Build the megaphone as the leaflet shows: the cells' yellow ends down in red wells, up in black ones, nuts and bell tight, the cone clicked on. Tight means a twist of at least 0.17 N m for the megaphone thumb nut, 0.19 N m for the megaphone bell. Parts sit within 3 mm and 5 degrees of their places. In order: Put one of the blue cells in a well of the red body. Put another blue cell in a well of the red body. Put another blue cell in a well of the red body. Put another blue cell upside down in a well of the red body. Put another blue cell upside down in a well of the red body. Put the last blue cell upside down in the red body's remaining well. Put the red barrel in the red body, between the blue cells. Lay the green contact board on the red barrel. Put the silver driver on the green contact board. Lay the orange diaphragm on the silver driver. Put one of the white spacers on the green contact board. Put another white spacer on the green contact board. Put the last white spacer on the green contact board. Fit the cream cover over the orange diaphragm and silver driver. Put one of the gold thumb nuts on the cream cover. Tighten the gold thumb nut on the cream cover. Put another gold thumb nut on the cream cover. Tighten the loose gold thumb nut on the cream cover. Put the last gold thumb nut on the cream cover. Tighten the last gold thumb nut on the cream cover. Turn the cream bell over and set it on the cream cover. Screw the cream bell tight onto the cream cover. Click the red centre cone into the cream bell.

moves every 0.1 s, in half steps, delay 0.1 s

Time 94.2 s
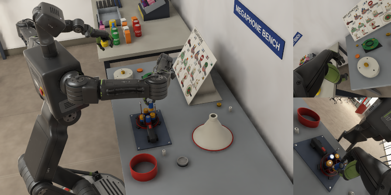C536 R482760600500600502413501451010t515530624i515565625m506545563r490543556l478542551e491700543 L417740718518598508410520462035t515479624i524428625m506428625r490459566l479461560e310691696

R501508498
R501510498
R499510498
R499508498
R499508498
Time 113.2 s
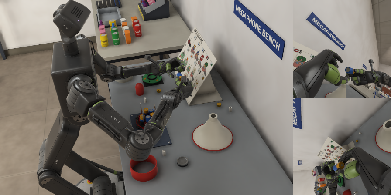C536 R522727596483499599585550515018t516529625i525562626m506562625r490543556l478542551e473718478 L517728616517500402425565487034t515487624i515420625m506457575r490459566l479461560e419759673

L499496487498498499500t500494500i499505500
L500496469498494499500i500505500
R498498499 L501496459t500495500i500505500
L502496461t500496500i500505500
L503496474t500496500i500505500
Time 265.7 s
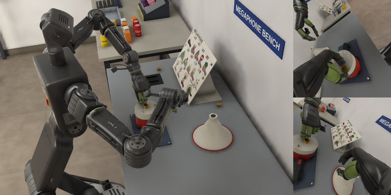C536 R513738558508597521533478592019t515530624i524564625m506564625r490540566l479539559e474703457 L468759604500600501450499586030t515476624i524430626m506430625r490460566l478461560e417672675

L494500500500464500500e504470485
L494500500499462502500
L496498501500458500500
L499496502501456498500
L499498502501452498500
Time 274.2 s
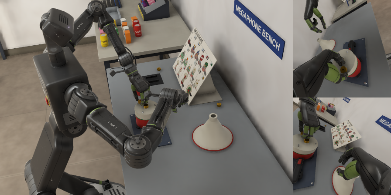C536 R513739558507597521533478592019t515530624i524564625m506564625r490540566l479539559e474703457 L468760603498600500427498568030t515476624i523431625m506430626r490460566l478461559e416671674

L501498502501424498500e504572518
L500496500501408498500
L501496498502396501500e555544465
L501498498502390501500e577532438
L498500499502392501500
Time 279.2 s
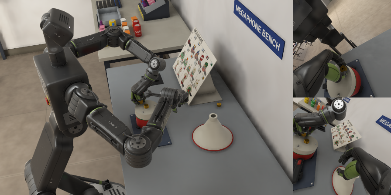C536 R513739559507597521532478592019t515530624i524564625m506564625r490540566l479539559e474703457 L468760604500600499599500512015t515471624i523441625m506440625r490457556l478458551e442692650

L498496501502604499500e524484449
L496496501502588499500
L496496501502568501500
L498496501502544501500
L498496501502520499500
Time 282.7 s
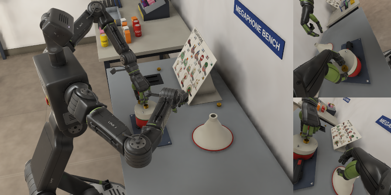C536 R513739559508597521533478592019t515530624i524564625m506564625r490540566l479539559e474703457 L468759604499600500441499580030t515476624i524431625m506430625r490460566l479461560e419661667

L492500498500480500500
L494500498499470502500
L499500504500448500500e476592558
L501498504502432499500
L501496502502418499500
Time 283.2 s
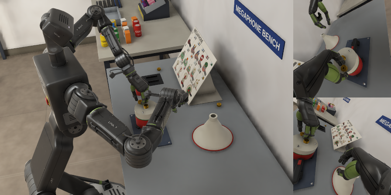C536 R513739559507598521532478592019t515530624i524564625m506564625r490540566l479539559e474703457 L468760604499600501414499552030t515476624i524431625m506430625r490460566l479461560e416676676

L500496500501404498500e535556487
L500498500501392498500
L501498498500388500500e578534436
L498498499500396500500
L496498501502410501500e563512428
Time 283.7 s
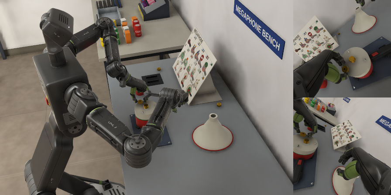C536 R513739558508597521533478592019t515530624i524564625m506564625r490540566l479539559e474703457 L469759604500600499409500460030t515476624i524431625m506430625r490460566l479461560e430688666

Re501504502 L494500500502430501500
L496498501502450501500
L498498501502470501500
L496504501501488502500
hold
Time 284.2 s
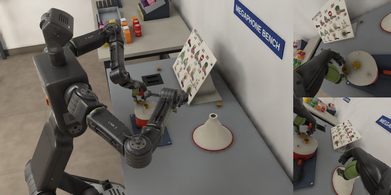C536 R513739559507597521532478592019t515530624i524564625m506564625r490540566l479539559e474703457 L468759604500600500432501426030t515476624i524431625m506430625r490460566l479461560e437690657

hold
hold
hold
L498500501
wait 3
L498498499e499512502
Re500502500 Le496536507
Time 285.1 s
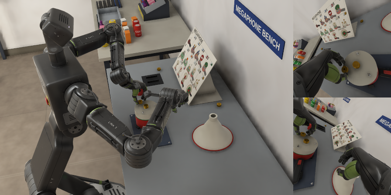C536 R513739559508597521532478592019t515530624i524564625m506564625r490540566l479539559e474703457 L468759604500600501432500427030t515476624i524431625m506430625r490460566l479461560e437691657

Le491556510
Le489560509
L498500501t500495500i500503500m500505500e490554506
L498504501t500498500i500504500e493538502
L498504499t500501500m500505500
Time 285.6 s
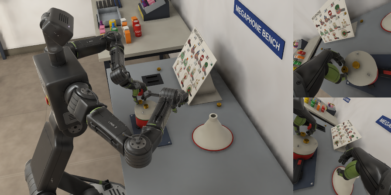C536 R513739559507597521532478592019t515530624i524564625m506564625r490540566l479539559e474703457 L468759604500600500432500427027t515475625i524432625m506433625r490460566l479461560e435704659

Lt500501500i500504501m500505500
L498502501m500505500
Li500505500m500505500
L496500501500502500500i500507500m500505500
L496498499500518500500i500507500m500505500
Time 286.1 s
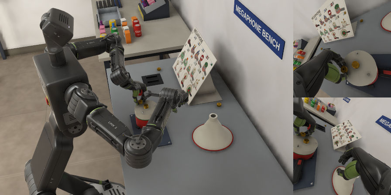C536 R513739559508597521533478592019t515530624i524564625m506564625r490540566l479539559e474703457 L468760604500600501432500427022t515476625i524439626m506440626r490460566l479461560e435705659

L498498499500540500500i500506500m500500499
L498498499498566499500t500494499i499504499m500503499
L496498499498586499500t501482496i498508497m500507497r500500498l500500498e448464562
L496498499500602500500t502472491i497512494m499512494r500500497
L496498501500608500500t502470489i497515493m499513493r500500497l501500497e426460567
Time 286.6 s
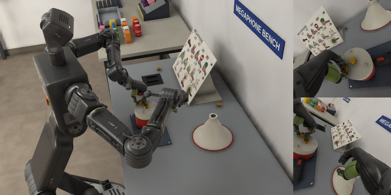C536 R513739559507597521532478592019t515530624i524564625m506564625r490540566l479539559e474703457 L468761604499600501403499474017t516474624i524442626m506442625r490460565l478461559e424697672

L496498501498604499500i496518493m499514494r500500497
L496496501498596499500t501472490m500514494r500500497l501499498
L496496501498584499500i496519492r500500497l501500498e473452515
L498498501498568499500r500500497l500500498
L498498501498554499500
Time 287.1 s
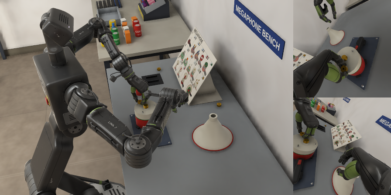C536 R513739559507597521533478592019t515530624i524564625m506564625r490540566l479539559e474703457 L468761603499600501419498558015t516472624i524442626m507443626r490460560l479460555e413686680

L499496502498550499500i496518493r500499497l500500498e509454488
L501496502498550499500e508484492
L501496502499550498500l500499498e498532506
L501496502499554498500
Re501500502 L502496501500568500500r499499499l500499499e509582498
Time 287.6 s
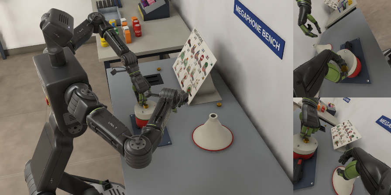C536 R513739559508597521532478592019t515530624i524564625m506564625r490540566l479539559e474703457 L468761603500600500455500589015t516473624i525442626m507444626r491459557l479460552e414687679

L500498500500582500500e523588485
L500498500500592500500
L500498500500604500500r500498499l500499499
L500498500500612500500
L499498502501614498500e574506425
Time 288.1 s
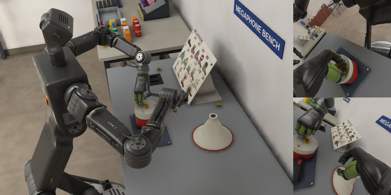C536 R513739559508597521532478592019t515530624i524564625m506564625r490540566l479539559e474704457 L468761603500600500537500593014t516472624i525442626m507444625r490457556l478458551e426702670

L501500502501616498500
L501500502501614498500e566480418
L501500502502614499500
L503500503502614499500e545482427
L504500501502610499500
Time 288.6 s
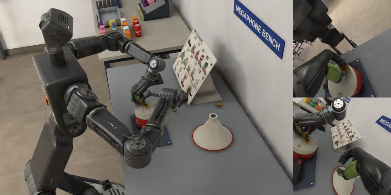C536 R513739559508597521532478592019t515530624i524564625m506564625r490540566l479539559e474703457 L467760603500600499599500512014t516472624i525441627m508443626r490457556l478458551e441698650

L504500501501602496500e526470451
L502500501501586498500e518458464
L502500501502566499500
L502500499501542498500
L502500499501520498500
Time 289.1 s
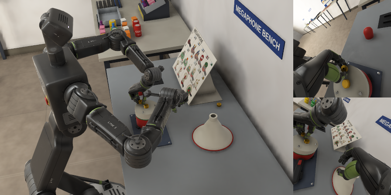C536 R513739559508597521532478592019t515530624i524564625m506564625r490540566l479539559e474703457 L467760603499600499579500439014t515471624i525441627m508443626r490457556l478458551e445692643

Lt503474490i495520491
hold
hold
L502496501500492500500t502485496i496511496m498508496
L501494502502482501500t500498500i499501500m500501500e501496498
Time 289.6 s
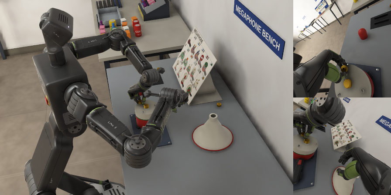C536 R513739559508597521532478592019t515530624i524564625m506564625r490540566l479539559e474703457 L467760604499600499576500435014t514472624i526442626m507443626r490457556l478458551e445692642

L499492502502464501500t500502500i500498500m500498500
L498490499502442499500t501503500i500496500m501497500
Re500502500 L498492501501416498500t502508500i501490499m500489499r500501502l500501501e489512526
L498494501500398500500i499488499m499489498r500502504l500502504e481512540
L496498501500392500500t501501500i498493499r500504505l501503504
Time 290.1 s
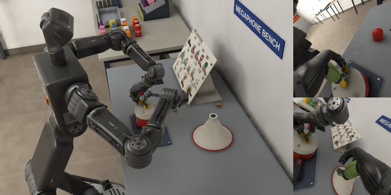C536 R513739558507597521533478592019t515530624i524564625m506564625r490540566l479539559e474703457 L468759604500600501599501483029t515478624i526434626m508434626r490457557l478459551e443693648

L496498499500392500500t500497500i498498500m499499500r500502506l501501505e465512561
L496498499498390499500t500496500i499501500r500500504
L498496499498390499500r500499503l500500503e444502576
L498498501500390500500i500501500m500501500r500500502
L498498501500390500500r500500502l500500502e435488569
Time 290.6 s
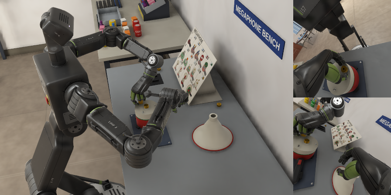C536 R513739559507597521532478592019t515530624i524564625m506564625r490540566l479539559e474703457 L468759603499600501566500575031t515476624i524430625m506430626r490459564l478461558e430695667

Re502496501 L496498499498390499500r500500502
L496498499498394499500
L498496499498408499500e456456532
L498498499500426500500e476438512
L498498499501434498500l501500500
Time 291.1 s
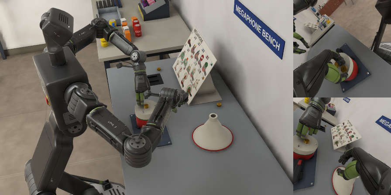C536 R513739559508597521533478592019t515530624i524564625m506564625r490540566l479539559e474703456 L468760603499600500478499597031t515476624i524431625m506430626r490460566l478461559e416684677

L498498499501444498500e500422484
L496496499498454499500
L496498501500460500500e505458483
L494500500499462502500e494506507
L494500500499452502500e483564531
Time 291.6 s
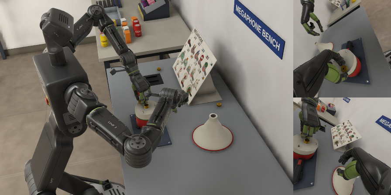C536 R513739558507597521533478592019t515530624i524564625m506564625r490540566l479539559e474703457 L468760603499600501436499577030t515476624i524431625m506431625r490460566l479461559e416671675

L498498501500436500500e482602535
L503498505501424498500
L503498505502410499500
L500496500502398499500
L501498498501392498500
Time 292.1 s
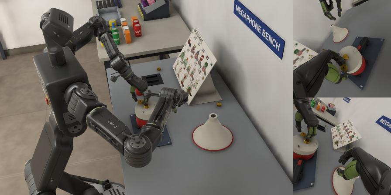C536 R513739559508597521532478592019t515530624i524564625m506564625r490540566l479539559e474703457 L468760604499600500402499518030t515476624i524431625m506431625r490460566l479461559e419692676

L501498498500392500500e580526428
L498500499502400501500e577514423
L496498501504416501500e560510431
L494500500504436501500e546492444
L496498501502456501500
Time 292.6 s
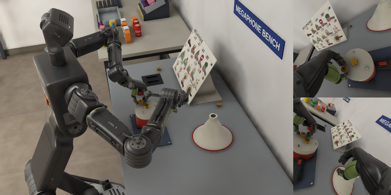C536 R513739558508597521533478592019t515530624i524564625m506564625r490540566l479539559e474703457 L468759604500600500424500435030t515476624i524431625m506431625r490460566l479461559e435696660

L496498501501476502500
hold
L498500501
hold
Lt500497500i500504500m500504500
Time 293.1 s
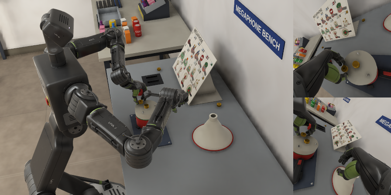C536 R513739559508597521532478592019t515530624i524564625m506564625r490540566l479539559e474703457 L468759604499600501435500424030t515476624i524431625m506431625r490460566l479461559e437696657

L498502501t500495500i500505500m500505500
L499506502501500498500t500495500i500506500m500505500
Lt500496500i500506500m500505500
L499500502t500501500i500506500m500505500
Li500506500m500505500
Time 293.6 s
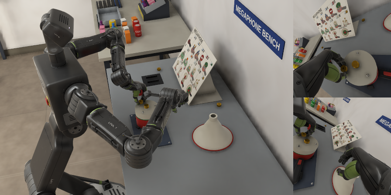C536 R513739559508597521532478592019t515530624i524564625m506564625r490540566l479539559e474703457 L468760604500600501435501424020t515472625i524438626m506437626r490460566l479461559e437697657

Li500500499m500506500
L498500501500516500500t501496499i499503499m500502499
L496500499500538500500t502484496i498507497m500505497r500500498l500500499e485476523
L496498499500564500500t502480495i498510497m499506496r500500497l500500497
L496498499500584500500t501480494i498511496m499507496
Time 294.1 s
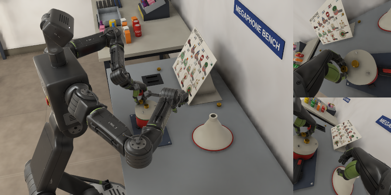C536 R513739559507597521532478592019t515530624i524564625m506564625r490540566l479539559e474703457 L469761604500600501421500438017t515472624i524440625m506441625r490460565l479461559e433693662

L498498499498598499500t501480494i498512496m499508496r500500497l501500497e436470568
L496498501498604499500t501478493i498514496m500509496r500500497
L496498501498606499500t502475491i498515494m500510495l501499498e431460554
L496500501499608502500t502473490i497517494m500512495r500500497l500500498
L496498499498590499500l500500498
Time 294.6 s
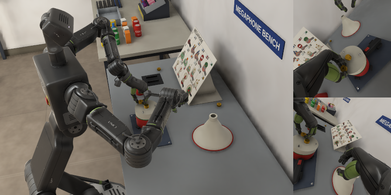C536 R513739559507597521533478592019t515530624i524564625m506564625r490540566l479539559e474703457 L469761604499600501404499527014t516470624i525440626m506441625r490460561l479460555e417682677

L496498501498564499500t501474490m500512494r500499497l500500498
L496498501498550501500l500499498
L494498498498546501500
L496498501500540500500r499499498l500499499
L499498502501534498500e511478482
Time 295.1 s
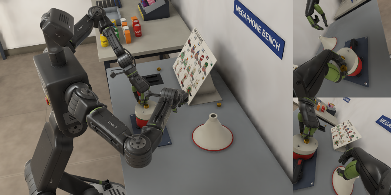C536 R513739559507597521533478592019t515530624i524564625m506564625r490540566l479539559e474703457 L468761603499600500434499575014t515470624i525441626m506441625r490459557l479459552e419667671

L499498502501530498500
L498498501500530500500e486572538
L498498501500530500500e487578534
L498498501500546500500e491592525
L496498501500568500500e501608513
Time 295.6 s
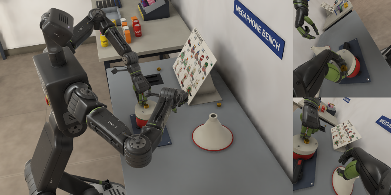C536 R513739559508597521532478592019t515530624i524564625m506564625r490540566l479539559e474703457 L468761603499600501459499591014t516471624i525440626m506442625r490458556l478459551e416683678

L496498501500582500500e516598494
L498498501500586500500
L498498501498586499500
L498498501499572498500
L498498501501550498500t499474490i496517493m499511495r500499499l500499500e531502471
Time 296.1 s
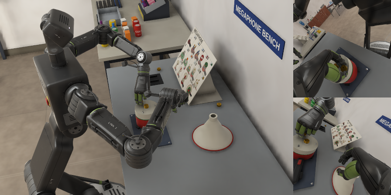C536 R513739559508597521533478592019t515530624i524564625m506564625r490540566l479539559e474703457 L468761603499600500532501595014t517470624i525440626m506442625r490458556l478459551e425699671

L497496503502528501500
hold
L498498501
L498496501501500498500t497474490
hold
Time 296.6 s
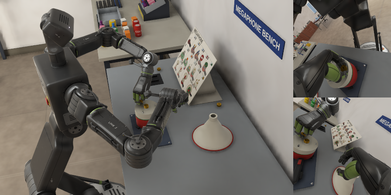C536 R513739559508597521532478592019t515530624i524564625m506564625r490540566l479539559e474703457 L468761603499600500548501588014t517470624i524440626m505442625r490457556l478458551e427699669

L498498501500502500500
L498498501500518500500
L497496503501536498500
L497498503501544498500t497474490
L497498503500544500500e530496467
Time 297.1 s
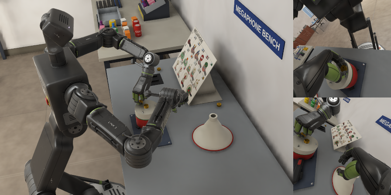C536 R513739559508597521532478592019t515530624i524564625m506564625r490540566l479539559e474703457 L468761603499600500563500578014t516470624i524440626m505442625r490457556l478458551e431700665

L498496501500544500500
L498496501500544500500
L498498501500544500500
L498496501501542498500t497475491
L498496501501526498500
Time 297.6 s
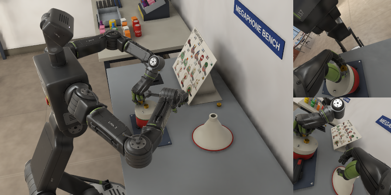C536 R513739559508597521532478592019t515530624i524564625m506564625r490540566l479539559e474703457 L468761603499600500589501546014t515470624i524440626m505441625r490457556l478458551e437699657

L498498501500510500500
hold
hold
L498496501501518498500e510490486
L498496501501538498500
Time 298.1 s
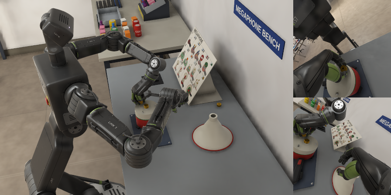C536 R513739559508597521532478592019t515530624i524564625m506564625r490540566l479539559e474703457 L468761603499600500592501538014t515470624i524440626m505441625r490457556l478458551e438699656

L498498501500544500500
L498498501500544500500
L497496503500544500500t496475490
L497496503500544500500e516488473
L498498501500544500500
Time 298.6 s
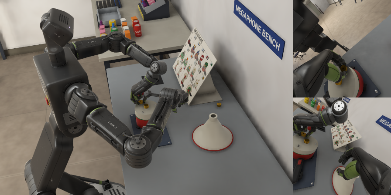C536 R513739558507597521533478592019t515530624i524564625m506564625r490540566l479539559e474703457 L468761604499600500600501499014t515470624i524441626m505442625r490457556l478458551e442697649

L497498503502542499500
L497496503501528498500
hold
L497498503500502500500
hold
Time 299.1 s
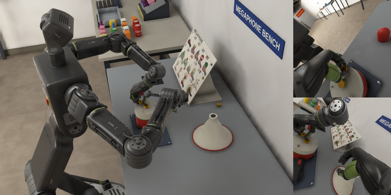C536 R513739559508597521532478592019t515530624i524564625m506564625r490540566l479539559e474703457 L468761604499600500597501475014t515470624i524440626m505442625r490457556l478458551e443696646

L497496503500502500500
L497496503500516500500
L497498503500530500500
L497498503501524498500t495474490m501510495
hold
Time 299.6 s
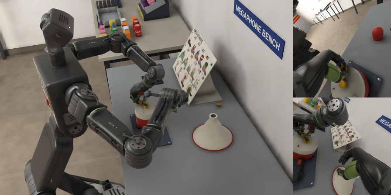C536 R513739558508597521532478592019t515530624i524564625m506564625r490540566l479539559e474703457 L468761604499600500592501461014t515470624i524440626m505442625r490457556l478458551e444696645

hold
hold
L498498501500500500500
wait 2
Lt494474490m500509496
Lt496484495i498511496m500505498
L499498504t499497499i500502499m500501499e501492498
Lt500502500i500498500m500498500e504488495
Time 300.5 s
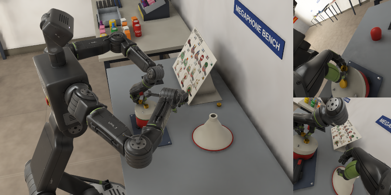C536 R513739559507597521532478592019t515530624i524564625m506564625r490540566l479539559e474703457 L468761603499600500592501461015t515471624i524440626m505442625r490457556l478458551e444695645

Lt500504500i500497500m500496500
Lt499507500i500491500m500491500r500501501l500501501
Lt499507500i499491499m501489500r500503503l500500503
Lt500501500i499494499r500502506l500501504
Li500499499m501498500r500501504l501502506
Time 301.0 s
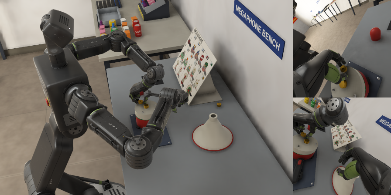C536 R513739559507597521532478592019t515530624i524564625m506564625r490540566l479539559e474704457 L468760604499600500592501461033t515478624i524430625m506431625r490460558l478458553e444694645

L496492499i500501500r500500503
L496480499r500499504l500500502e501482498
L496470501l500500502e501472498
L498468501r500500502e501476498
L498474501r500500502
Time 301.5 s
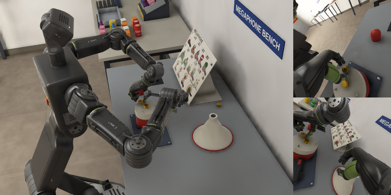C536 R513739559508597521532478592019t515530624i524564625m506564625r490540566l479539559e474703457 L468756604500600500592500461030t515476624i524431625m506431625r490459564l478460559e444690645

L498482501
Lr500500501l501501500
hold
hold
hold
L480496519499482502500
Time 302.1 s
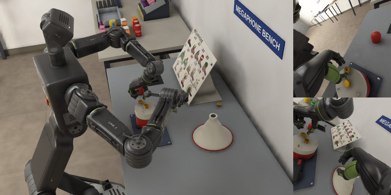C536 R513739559507597521532478592019t515530624i524564625m506564625r490540566l479539559e474703457 L468754604499600500592501461030t515476624i524431625m506431625r490460566l479461559e444689645

L464492540497464503500
L448488561495448503500e450496586
L439488571495436503500e431494599
L436486574493432504500e414496603
L436486574493432504500
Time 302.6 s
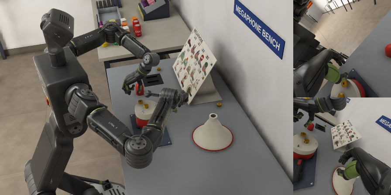C536 R513738559508597521532478592019t515530624i524564625m506564625r490540566l479539559e474703457 L457751617498600496600502503030t515476624i524431625m506431625r490460566l479461559e428688668

L436488574495432505500
L436486574495432505500
L436488574493432504500e370500568
L437488572493432504500e361498555
L436486574495432505500e358502540
